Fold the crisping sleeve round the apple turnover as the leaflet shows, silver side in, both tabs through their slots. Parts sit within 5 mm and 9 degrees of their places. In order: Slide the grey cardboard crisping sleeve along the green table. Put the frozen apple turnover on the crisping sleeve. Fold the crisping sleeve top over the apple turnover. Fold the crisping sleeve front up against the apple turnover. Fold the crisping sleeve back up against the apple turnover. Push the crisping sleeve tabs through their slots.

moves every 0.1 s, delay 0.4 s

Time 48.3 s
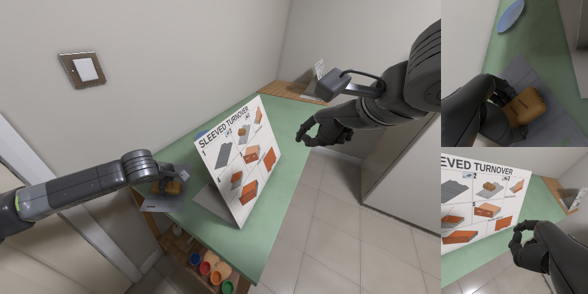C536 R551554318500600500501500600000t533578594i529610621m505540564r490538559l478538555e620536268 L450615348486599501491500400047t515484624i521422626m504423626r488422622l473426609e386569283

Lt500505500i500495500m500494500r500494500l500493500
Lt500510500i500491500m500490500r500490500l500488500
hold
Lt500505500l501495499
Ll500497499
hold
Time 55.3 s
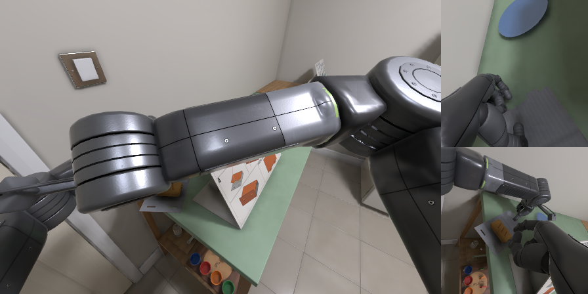C536 R465574304499600504468496595000t533578594i529610621m505540564r490538559l478538555e550521298 L451617381500598482495482402028t516483607i516424607m506457574r490460566l479461560e409568298

R492552501e490573509
R492551501501501500500e492573503
R492551500e493572496
R493550500e494563492
R495535500501501501500e497541493
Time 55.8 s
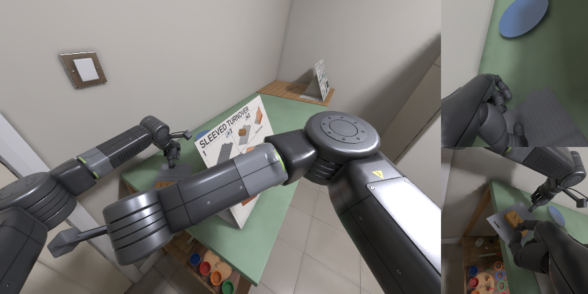C536 R460600305498600505469495595000t533578594i529610621m505540564r490538559l478538555e544542304 L451617381500598482495482402028t516483607i516424607m506457574r490460566l479461560e409568298

Re499518496
R500501500
hold
hold
R501499499
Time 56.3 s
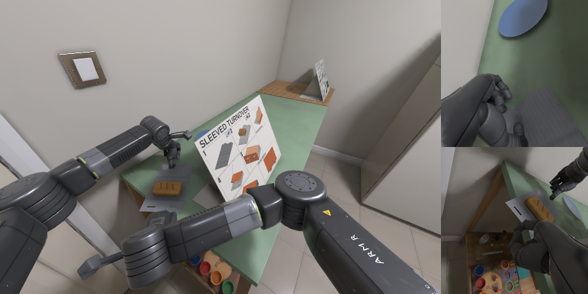C536 R457624306499600505470495595000t533578594i529610621m505540564r490538559l478538555e541573302 L451617381500598482495482402028t516483607i516424607m506457574r490460566l479461560e409568298

hold
R502498498 L502498499
R502497498
hold
hold
hold
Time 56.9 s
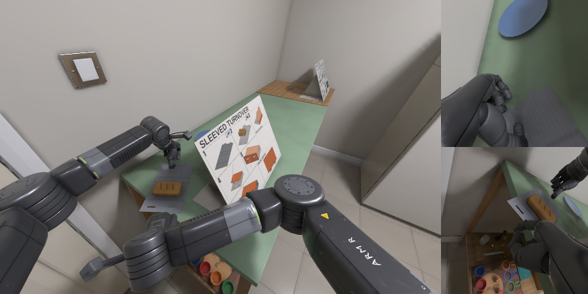C536 R456625306498600506471494595000t533578594i529610621m505540564r490538559l478538555e541575302 L451618381500598482495482402028t516483607i516424607m506457574r490460566l479461560e409568298

R500505500e500507499 L500505497
R500509500e500513497 L500510494499501501500
R500508501e501515496 L500511493
R501502502501500500500e501511497 L501505494
Re501506498 L501502493
L501500491
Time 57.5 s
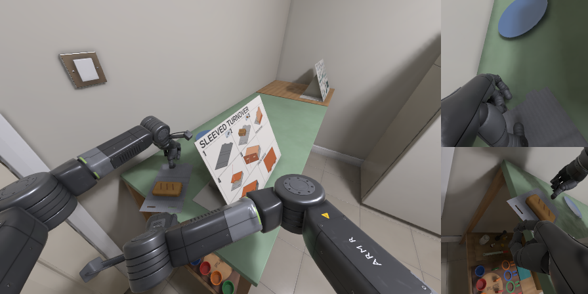C536 R457625306498600506471494595000t533578594i529610621m505540564r490538559l478538555e541575302 L452618381500598482495482402028t516483607i516424607m506457574r490460566l479461560e409568298

L500500487
L500500485
L500500486
L500501488
R501499500 L500501491
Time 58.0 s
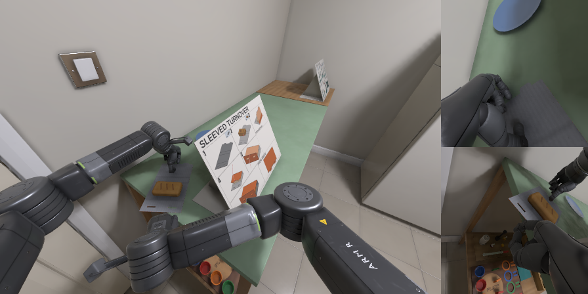C536 R456627306498600507471493595000t533578594i529610621m505540564r490538559l478538555e541580301 L452621378499598481495481402028t516483607i516423607m506457574r490460566l479461560e407570297

L500500493498500500500
L500498496495499500500
Ri500501500 L501495498492499501500i500503501
Ri499501500 L501490499491500501500
Ri499502500 L501484499490500500500i500504500
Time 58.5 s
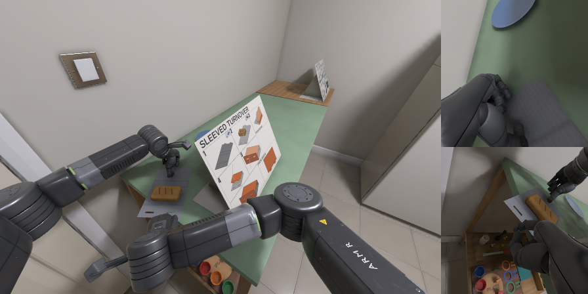C536 R456627307498600506471493595000t533578594i529609621m505540564r490538559l478538555e541580301 L451621373499598482495482402028t516483607i516422607m506457574r490460566l479461560e402571294

Ri499503499 L501479498489500500500i500505500
Ri499504499 L501476497486500501500i500505499
L501475495485500501500
L501474493485500501500
Ri499504498 L501474489486501501500i501505499
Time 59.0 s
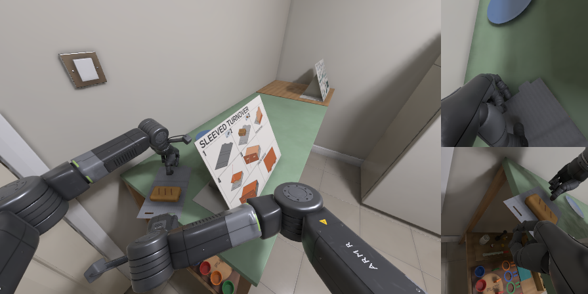C536 R456627306498600507470493595000t533578594i529607622m505540564r490538559l478538555e541580301 L451618371499596471495471404029t516483607i516421608m506457574r490460566l479461560e406568297

L501475486487501501500i500504499
L501477483490500501500
L500479480494500501500e493489498
Ri500501500 L499481478i500499501
Ri501499500 L499483476500500500500i500497501
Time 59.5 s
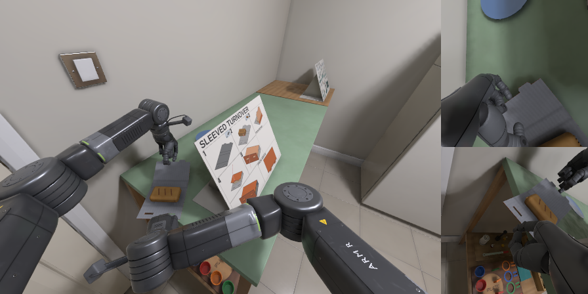C536 R456627306498600507470493595000t533578594i529608622m505540564r490538559l478538555e541580301 L451606369498586449496449414028t516483607i516424607m506457574r490460566l479461560e416560302

L500487475503500499500
Ri500498500 L500493477506500499500
L500502481511500500500
L500508486514500500500
L501507492511500499500
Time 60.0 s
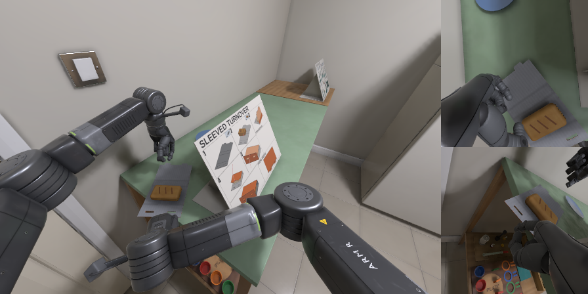C536 R456627307498600507471493595000t533578594i528612621m505540564r490538559l478538555e541579301 L450596359497581442496442419027t516483607i516425608m506457574r490460566l479461560e412556300

hold
hold
hold
hold
R502499499500499500500 L501504506502500500500
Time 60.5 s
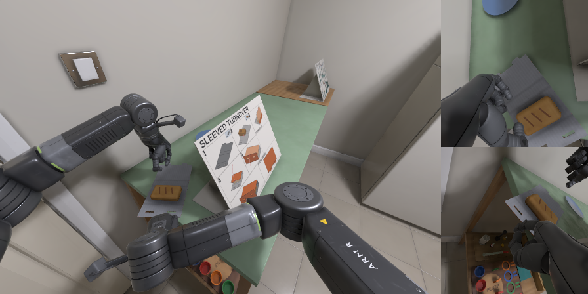C536 R457627307498600507471493595000t533578594i528610621m505540564r490538559l478538555e542579301 L450598352498590457495457410028t516483607i517424608m506457574r490460566l479461560e398560293

R504499499500498500500 L501509513504500500500
L502512517504500500500
L502512518505500500500
L502517523507499500500
L502522529508499500500
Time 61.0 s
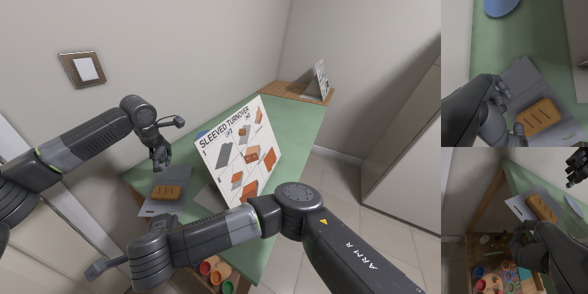C536 R457627307498600506470493595000t533578594i528610621m505540564r490538559l478538555e542579301 L450598352498591458495458409028t516483607i517424608m506457574r490460566l479461560e398560293

L502525533509500500500
L503525533509500500500e514509506
L502528523509499500500
L502528513508499500500
L501521502
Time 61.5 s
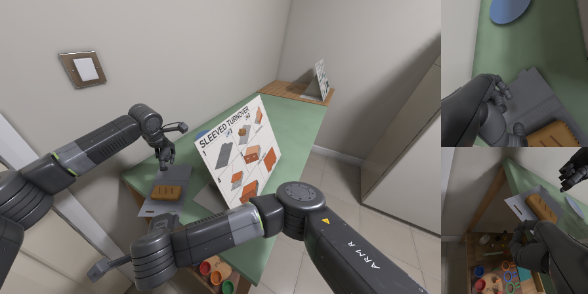C536 R457627307498600506469493595000t533578594i528610621m505540564r490538559l478538555e543579301 L451607364499594466496466406028t516483607i517424608m506457574r490460566l479461560e403564295

L501510497503500500500
L501501494
L500499492499500500500
L500494493494500501500
L500487494488500501500
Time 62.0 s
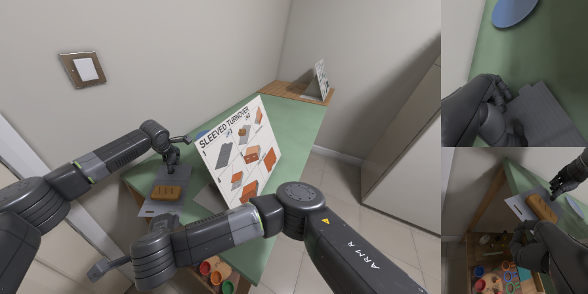C536 R457627307498600506469493595000t533578594i528610621m505540564r490538559l478538555e543579301 L451620374499598478496478403028t516483607i517424608m506457574r490460566l479461560e406570296

L502478494484500501500
L501473492483500500500
R501498499 L501470489484500500500
L500470486484500500500
L501473484486500501500
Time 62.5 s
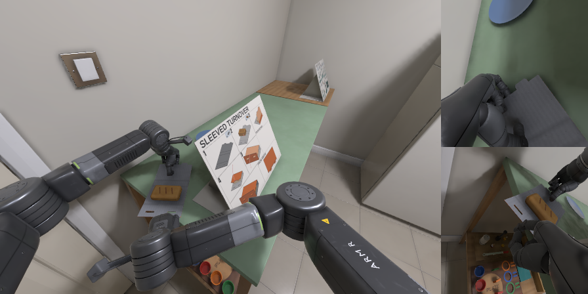C536 R457627307498600506469493595000t533578594i528610621m505540564r490538559l478538555e543579301 L451618371498595469497469405028t516483607i517424608m506457574r490460566l479461560e408567298

Ri500499501 L501477482489500501500
L500481481494500501500i500502499
Ri500502500 L500484479e486494495
Ri500504499 L500488478503500500500i500505499e477496491
L500491477507501499500i500507499r499499502e471501486
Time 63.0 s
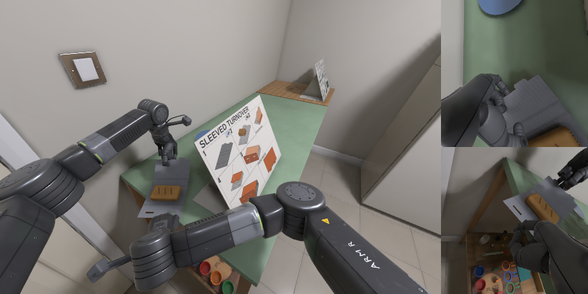C536 R457627306498600506469493595000t533578594i529609621m505540564r490538559l478538555e543579301 L451606366498585447497447415029t516483607i516422608m506457574r490460566l479461560e415561301

Ri499503499 L500494477510501499500i500508498
Ri499504498 L500496479511500499500i500508498
Ri499504498 L501497487508500499500
L501498494r500500499
L502498499500500500500i500501500
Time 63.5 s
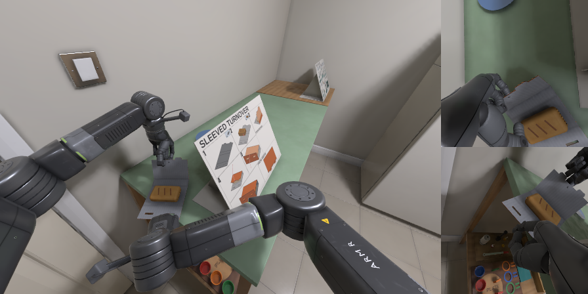C536 R457627306498600506469493595000t533578594i530608622m505540564r490538559l478538555e543579301 L451599356497585447497447415030t516483607i516420608m506457574r490460565l479461560e406558298

Li499500500
Li499499500
Ri500501500 L500499499i499498500
Ri499500500
Ri500499500
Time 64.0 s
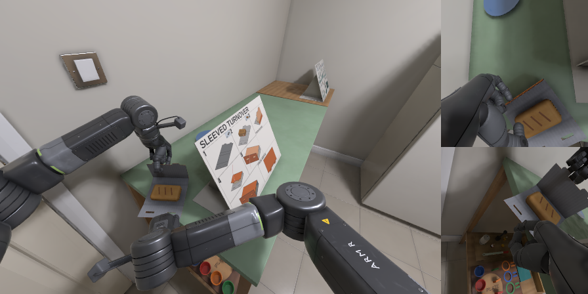C536 R458627307498600506469493595000t533578594i529611621m505540564r490538559l478538555e543579301 L451598351498590457496457410026t516483607i517427607m506457574r490460566l478461560e399560293

L500499498i499499501
hold
hold
L501499499
hold
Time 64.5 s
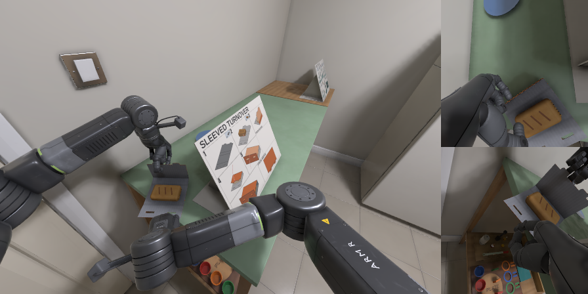C536 R457627307498600506469493595000t533578594i528611621m505540564r490538559l478538555e543579301 L451598352498590457497456410027t516483607i516424607m506457574r490460566l478461560e399560294

L501499496504500500500
L501500489511500500500
Ri501500500 L500502483517500500500i500501499
L500505479520500500500
L500507480520500499500
L501509481520500499500
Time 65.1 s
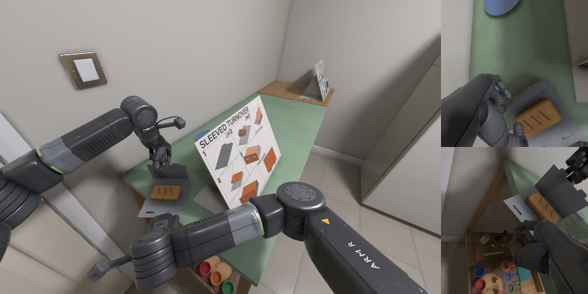C536 R457627307498600506469493595000t533578594i528610621m505540564r490538559l478538555e543579301 L450598351498591459497459409028t516483607i516423608m506457574r490460566l478461560e396561291

L500510483520500499500
L501512484519500499500i500501500
Ri499500500 L500512487517500499500e484508479
L501512489516500500500
R501500500501500500500 L501509489508500500500
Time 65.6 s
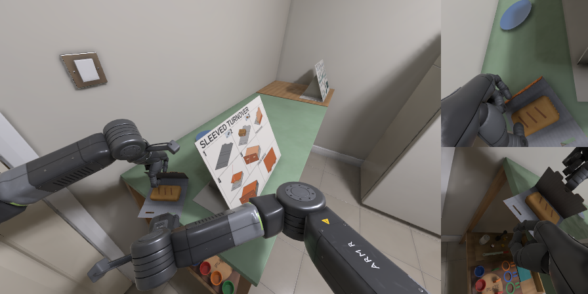C536 R457627307498600506469493595000t533578594i529610621m505540564r490538559l478538555e543579302 L450602344499599489496489401028t516483607i516423607m506457574r490460566l478461560e385565282

R501502500504500501500 L501506486495500500500
R501505499507500503500e500509497 L500503486484500500500
R500506499509500504500e501518494 L501503487480500501500
R500507501510500504500e502523492 L501503488479500501500
R500507502510500503500e500513495 L501504490479500501500
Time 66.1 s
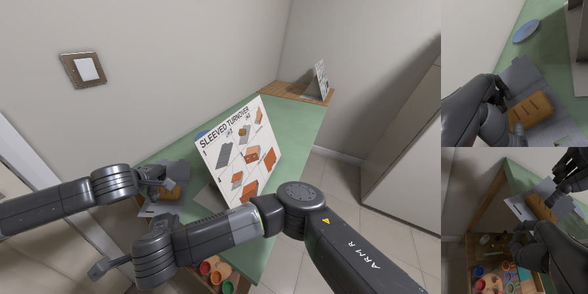C536 R458627307498600507469493595000t533578594i529610621m505540564r490538559l478538555e543579302 L450608339500599516496516401027t516483607i516424607m506457574r490460566l478461560e378569272

R501506501508500502500e498501500 L500504500479500501500
R500501500505500502500e498495502 L501504516479500501500
L501503528479500501500
L502499530479500501500
R502498499498500499500 L502498527482500500500
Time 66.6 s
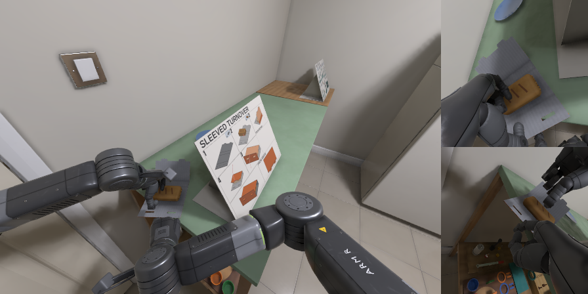C536 R457631308493598521470478593000t533578594i528610621m505540564r490538559l478538555e544586299 L450610332499599485497485401027t516483607i516424607m506457574r490460566l478461560e380567276

R501496498495500498500e500502499 L502498525488500500500
R501494497493500498500e501503499 L501500524
R501493497493500498500e500501499 L502502524499500501500
R502493498494500498500 L501507520
R501494498494500498500 L501512512502500500500
